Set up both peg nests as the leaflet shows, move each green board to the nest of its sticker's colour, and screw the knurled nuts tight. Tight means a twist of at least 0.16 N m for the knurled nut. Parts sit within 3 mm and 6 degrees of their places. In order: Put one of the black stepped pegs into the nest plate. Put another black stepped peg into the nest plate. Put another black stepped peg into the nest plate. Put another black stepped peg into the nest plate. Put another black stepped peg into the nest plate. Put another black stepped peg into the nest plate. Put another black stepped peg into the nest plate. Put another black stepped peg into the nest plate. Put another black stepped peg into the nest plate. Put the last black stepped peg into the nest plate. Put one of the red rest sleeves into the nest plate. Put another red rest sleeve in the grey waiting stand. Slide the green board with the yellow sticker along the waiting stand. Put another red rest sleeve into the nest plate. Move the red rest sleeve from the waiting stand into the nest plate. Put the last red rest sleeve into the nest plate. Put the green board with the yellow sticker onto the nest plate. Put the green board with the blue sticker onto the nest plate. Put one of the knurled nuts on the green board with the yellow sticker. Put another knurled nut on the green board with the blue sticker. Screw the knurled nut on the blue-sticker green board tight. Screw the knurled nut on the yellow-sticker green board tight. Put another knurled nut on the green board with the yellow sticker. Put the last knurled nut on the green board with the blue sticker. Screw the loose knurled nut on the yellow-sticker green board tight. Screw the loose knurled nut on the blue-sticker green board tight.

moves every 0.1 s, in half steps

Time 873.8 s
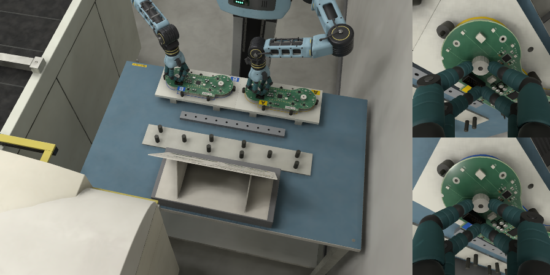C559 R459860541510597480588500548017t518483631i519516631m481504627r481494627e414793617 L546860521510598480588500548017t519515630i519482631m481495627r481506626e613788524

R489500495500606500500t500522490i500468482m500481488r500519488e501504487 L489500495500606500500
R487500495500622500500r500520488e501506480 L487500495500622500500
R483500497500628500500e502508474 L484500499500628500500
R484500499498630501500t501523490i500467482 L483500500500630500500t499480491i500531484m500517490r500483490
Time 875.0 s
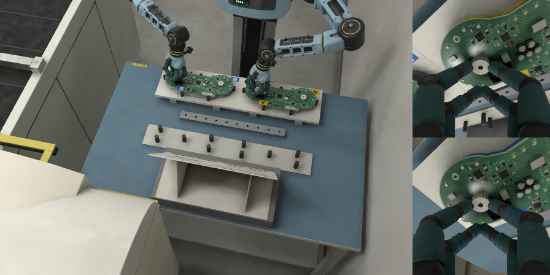C559 R454860542484597485570500428017t518483631i519516631m481504627r481494627e415797609 L540860522483597485569500428017t519516630i519482631m481495627r481505627e622784526

Li502531484m500517490r500483490
Li502531484
R498500501t501513495i500480492m500489494r500511494 L498500501t499487495i501520492m500511494r500489494
R502500503t500502499i500497499m500498499r500502499 L501500504t500498499i500503499m500502499r500498499
R505498504500484500500t500498500i500502500m500502500r500498500 L505500504500482500500t500502500i500498500m500498500r500502500
R508496502500440500500t500497500i500504500m500504500r500497500 L511498502500440500500t500503500i500496500m500496500r500504500
R514496500500396500500t500495500i500506500m500510501r500492501 L514496500500396500500t499506500i500494500m500491501r500509501e480506492
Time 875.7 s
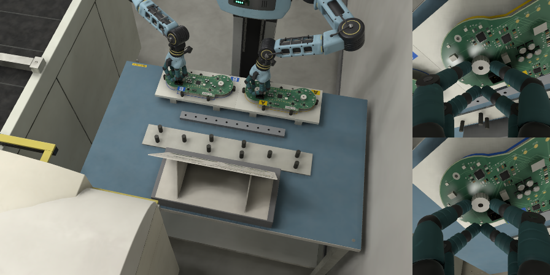C559 R454860542485598483576500435022t518480631i519519631m481507627r481491628e415796610 L541860522485597484575501434022t520518631i519480631m481492628r481508627e622784526

R516496499498366501500t501495500i500506500m500512502r500490502 L516496499499364498500t499506500i500494500m500488502r500511502e463512484
R516496499498370501500t501498500i500503500m500512503r500489503 L516496499499368498500t499503500i500498500m500489503r500511503e461510486
R512498499498408501500m500509502r500492502 L512498499499406498500i500501500m500492502r500508502
R507498500m500506502 Lm500495502r500505502
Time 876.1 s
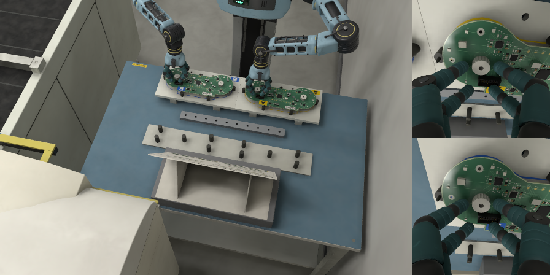C559 R456860541498597478600500495030t519476631i519523631m481519630r481481630e414794615 L543860521499598478600500495031t519523631i519476631m481481630r481519630e617786525

Rr500497501 Lm500497501r500503501
hold
hold
Rr500499500 Lm500499500r500501500
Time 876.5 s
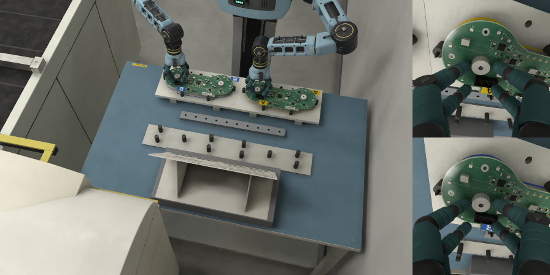C559 R457860541500597477600501503030t519477631i519523631m481522631r481478631e414794616 L544860521501597478600500503030t518523631i519477631m481478631r481522631e616786524

R501500502t500509500i500495500m500495500r500505500 Lt500491500i500505500m500505500r500496500
R501504502500498500500t500510500 L501504502t500490500m500505500
R503506501t500505500i500495500m500495500r500505500 Lt500496500i500505500r500496500
R503504501t500499500i500495500m500495500r500505500 Lt500501500i500502500m500505500r500496500
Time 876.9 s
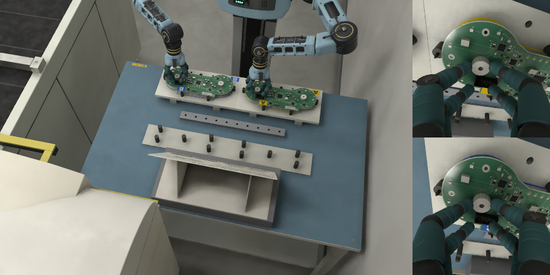C559 R457860541500597477600501504021t519482632i519519631m481517631r481483631e414794616 L544860521501597478600500503021t518518631i519481631m481483631r481518631e616786524

Rt500504499i500496499m500496499r500504499 L500502500499498503500i500500499r500496500
Rt500514495i500483493m500483493r500517493 L502502499r500496500
Rt500523489i500471485m500473485r500527485 Lt500492497i500512496m500509496r500491496
Rt500526487i500466481m500471482r500529482 L503502501500500500500t500483493i500525489m500522489r500479489
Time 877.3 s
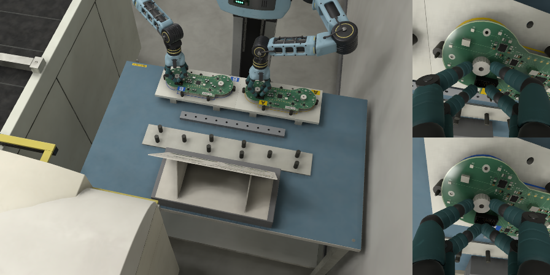C559 R457860541500597477600501504017t519484631i519517631m481505627r481495627e414794616 L544860521500597478600501504019t519518631i519482630m481490629r481511629e617786524

R501500502499510498500t500524488i500467482m500480487r500520487 L501500502500510500500t500475488i500535480m500531480r500470481
R498500501499530498500t500523489i500468482m500481488r500519488 L498498501500530500500i500534481m500524485r500477486
R496500501500552500500 L496498501500552500500
R496500501500568500500 L493498500500568500500i500534481m500521486
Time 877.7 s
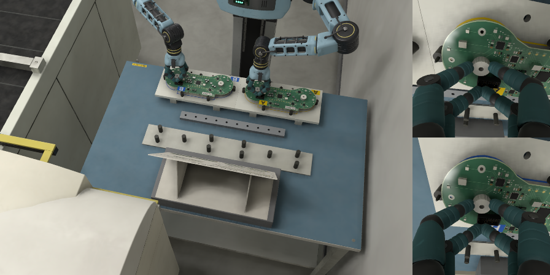C559 R456860541497597478599500488017t518484631i519517631m481505627r481495627e414794615 L543861521497598478599500487017t519516630i519483630m481496627r481506626e617786525

R493500500500576500500 L491498501498574501500
R492500498500578500500 L490498500498576501500e519488506
R491500497498580501500 L489498498498578501500e516488506
R489500498498580501500 L489498498500580500500e513484505
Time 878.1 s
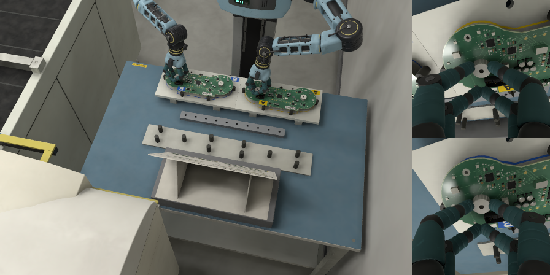C559 R455860542489597481587500450017t518484631i519517630m481505627r481495627e415796612 L542861522489598481586500449015t520515630i519484630m481496627r481506626e620785526

R490500500498572501500e504508478 L488498496498570501500
R493500500500550500500e503504483 L488498494498548501500
R493500497500530500500
R494500495
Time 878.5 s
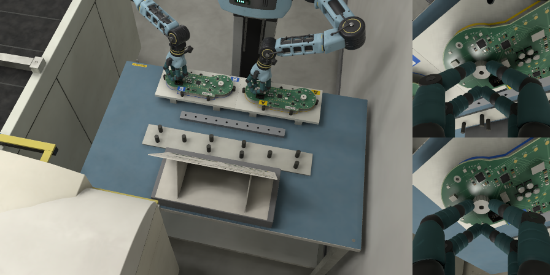C559 R454860542484597484571500430016t518484631i519517630m481505627r481495627e415797610 L542861523484598485571500429012t521513629i519485630m481496627r481506626e622783526

hold
hold
L489498488498502501500
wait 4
Rt500512495i499483493m500490494r500510494 L490498490t499490496i500517492m500511494r500489494
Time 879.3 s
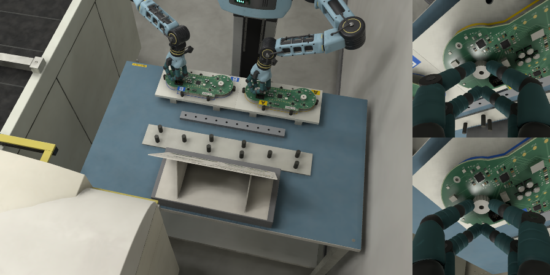C559 R454860542484597485570500429016t518484631i519517630m481505627r481495627e415797609 L542861523484598485570500428012t521513629i519485630m481496627r481506626e622783526

Rt499500500i500499500m500499500r500499500 L494498492498494501500t500501500i500501500m500499500r500499500
Rt500498500i500502500m500502500r500498500 L498496489498454501500t500502500i500498500m500498500r500502500
Rt501496500i500504500m500504500r500496500 L504494488498410501500t499504500i500497500m500496500r500504500
Rt501495500i500506500m500510502r500491502 L509494489500372500500t499505500i500496499m500491501r500509501
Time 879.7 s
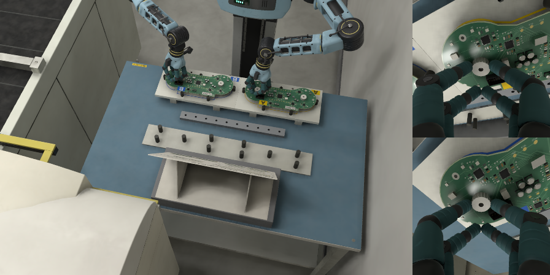C559 R453860541484598485570500428023t518481631i519520631m481508627r481491627e415797609 L542860522488598481586500449021t521518629i519481631m481492627r481509627e621784526

Rt501495500i500506500m500512503r500489503 L514496493498360501500t499507501i500495500m500488503r500511503
Rt500495500i500507500m500511503r500489503 L514498500497392499500t498507501m500489503r500510503
R502498503498500501500t500495500i500507501m500508502r500492502 Lt498502502i500498501m500492503r500508503
Ri500507501 Lt499500501m500495502
